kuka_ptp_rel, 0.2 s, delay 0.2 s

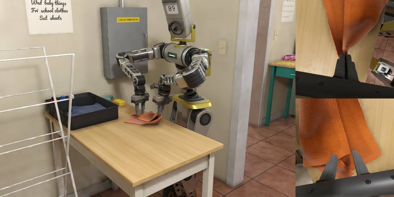R joints 81 21 -111 115 72 -72 -14, 312 -41 50, 1 0 -100, 92 38 1, 36. L joints 80 55 -111 144 57 -64 20, 250 121 94, 7 -25 -97, -97 -25 0, 3. Torso joints 469. Base. Camera 901 1529 631, -36 -89 -28, -92 38 -1

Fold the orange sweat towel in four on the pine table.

R: PTP_REL {A1 -1.37, A2 -0.50, A3 -0.73, A4 -1.50, A5 -1.30, A6 0.89, A7 -0.30}
L: GRIP(0.0)
